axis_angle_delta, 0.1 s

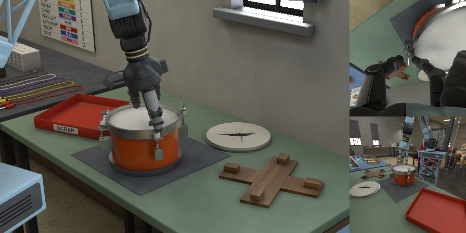R 622 -91 975, 14 -15 -98, 73 69 0, 20, tips 0 -23 176, 30 122 159, 0 20 178, -30 124 157. Camera -557 -877 1555, 79 49 -37, 52 -86 -3

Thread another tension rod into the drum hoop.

position: 0.0 0.0 1.4; rotation: 0.41 0.91 0.00 0.7; gripper: 2.0; thumb: 0.0 0.0 0.0; index: 0.0 0.4 -0.3; middle: 0.0 0.1 0.0; ring: 0.0 0.0 0.1
